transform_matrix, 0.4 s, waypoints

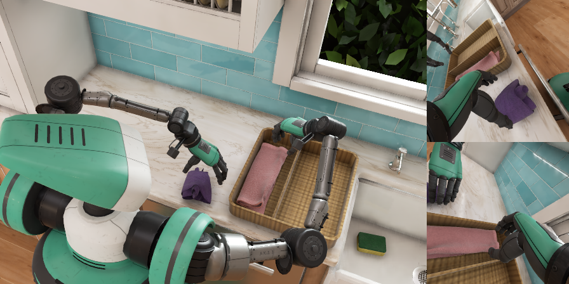R 562 -299 1064, 9 15 -99, 48 86 17, 44, tips 15 17 124, 21 77 125, 4 76 126, -12 77 121, -27 78 109. L 406 -92 987, -2 12 -99, -15 98 12, 96, tips 15 12 123, 21 -106 124, 4 -106 125, -13 -107 122, -29 -104 102. Base. Camera -384 -431 2030, 65 25 -72, 39 -92 2
right matrix: -0.870 0.485 0.086 0.562 0.492 0.858 0.146 -0.299 -0.003 0.169 -0.986 1.064; gripper: 0.044; thumb: 0.015 0.017 0.124; index: 0.021 0.077 0.125; middle: 0.004 0.076 0.126; ring: -0.012 0.077 0.121; little: -0.027 0.078 0.109
left matrix: -0.989 -0.147 -0.017 0.406 -0.148 0.982 0.118 -0.092 0.000 0.120 -0.993 0.987; gripper: 0.096; thumb: 0.015 0.012 0.123; index: 0.021 -0.106 0.124; middle: 0.004 -0.106 0.125; ring: -0.013 -0.107 0.122; little: -0.029 -0.104 0.102
base: 0.000 0.000 0.000

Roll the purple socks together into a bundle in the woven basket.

right matrix: -0.870 0.485 0.086 0.563 0.492 0.858 0.145 -0.299 -0.003 0.169 -0.986 1.064; middle: 0.004 0.077 0.125; little: -0.027 0.079 0.109
left matrix: -0.989 -0.148 0.003 0.405 -0.148 0.988 -0.034 -0.078 0.002 -0.034 -0.999 0.985; thumb: 0.015 0.013 0.123; middle: 0.004 -0.106 0.126; little: -0.028 -0.103 0.103
